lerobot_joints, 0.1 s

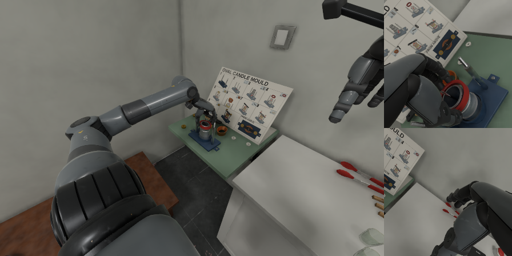R joints 113 42 -62 84 -99 98 -114, 501 69 394, 0 0 -100, 100 0 0, 96, tips 17 -13 122, 29 106 124, 6 107 125, -18 107 121. L joints -7 76 14 108 86 -64 -12, 518 466 112, 0 1 -100, -92 40 0, 48, tips 17 -13 124, 27 -79 124, 6 -75 125, -13 -42 57. Torso joints 626. Camera 104 66 542, 49 60 -63, 77 -64 0
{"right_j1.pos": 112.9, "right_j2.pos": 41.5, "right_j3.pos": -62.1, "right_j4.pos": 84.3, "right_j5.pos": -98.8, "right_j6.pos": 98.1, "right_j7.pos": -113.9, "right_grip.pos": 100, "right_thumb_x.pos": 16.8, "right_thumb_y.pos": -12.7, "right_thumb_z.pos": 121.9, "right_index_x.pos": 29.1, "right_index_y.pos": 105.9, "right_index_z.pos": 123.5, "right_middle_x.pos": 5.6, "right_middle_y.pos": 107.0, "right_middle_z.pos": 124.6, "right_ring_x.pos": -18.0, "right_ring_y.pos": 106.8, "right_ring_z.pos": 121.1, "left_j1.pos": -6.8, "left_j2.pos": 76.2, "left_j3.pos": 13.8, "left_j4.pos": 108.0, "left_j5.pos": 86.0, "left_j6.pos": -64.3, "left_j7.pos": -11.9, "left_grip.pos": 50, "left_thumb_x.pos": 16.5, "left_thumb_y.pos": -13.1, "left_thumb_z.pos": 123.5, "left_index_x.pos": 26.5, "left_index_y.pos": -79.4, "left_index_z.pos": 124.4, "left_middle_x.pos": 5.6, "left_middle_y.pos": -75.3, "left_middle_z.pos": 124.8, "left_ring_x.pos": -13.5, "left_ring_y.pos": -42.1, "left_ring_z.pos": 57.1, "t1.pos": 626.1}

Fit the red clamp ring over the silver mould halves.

{"right_j1.pos": 112.9, "right_j2.pos": 41.6, "right_j3.pos": -62.1, "right_j4.pos": 84.4, "right_j5.pos": -98.8, "right_j6.pos": 98.1, "right_j7.pos": -113.9, "right_grip.pos": 100, "right_thumb_x.pos": 16.8, "right_thumb_y.pos": -12.7, "right_thumb_z.pos": 121.9, "right_index_x.pos": 29.1, "right_index_y.pos": 105.9, "right_index_z.pos": 123.5, "right_middle_x.pos": 5.6, "right_middle_y.pos": 107.0, "right_middle_z.pos": 124.6, "right_ring_x.pos": -18.0, "right_ring_y.pos": 106.8, "right_ring_z.pos": 121.1, "left_j1.pos": -7.3, "left_j2.pos": 75.3, "left_j3.pos": 12.4, "left_j4.pos": 107.9, "left_j5.pos": 84.7, "left_j6.pos": -62.7, "left_j7.pos": -12.5, "left_grip.pos": 34, "left_thumb_x.pos": 17.7, "left_thumb_y.pos": -29.4, "left_thumb_z.pos": 121.5, "left_index_x.pos": 25.6, "left_index_y.pos": -71.1, "left_index_z.pos": 123.6, "left_middle_x.pos": 5.6, "left_middle_y.pos": -66.2, "left_middle_z.pos": 122.6, "left_ring_x.pos": -13.3, "left_ring_y.pos": -41.3, "left_ring_z.pos": 57.6, "t1.pos": 626.2}
